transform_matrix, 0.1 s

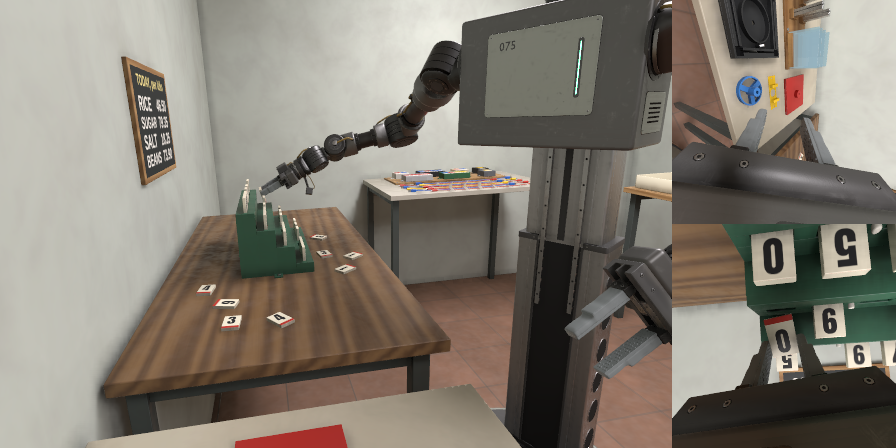R 289 -837 180, 75 -46 -47, 45 88 -13, 35. L 492 264 150, 72 -39 -57, 34 -50 79, 47. Base. Camera 983 407 419, -61 -75 -25, -77 64 -4
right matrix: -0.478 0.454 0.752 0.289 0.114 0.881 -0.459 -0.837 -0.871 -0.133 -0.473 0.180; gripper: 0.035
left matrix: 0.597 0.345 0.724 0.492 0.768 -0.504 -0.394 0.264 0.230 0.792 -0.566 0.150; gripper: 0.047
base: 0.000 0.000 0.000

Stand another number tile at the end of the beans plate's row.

right matrix: -0.474 0.454 0.754 0.290 0.113 0.881 -0.459 -0.837 -0.873 -0.132 -0.469 0.180; gripper: 0.027
left matrix: 0.597 0.344 0.724 0.492 0.769 -0.504 -0.394 0.265 0.229 0.792 -0.566 0.150
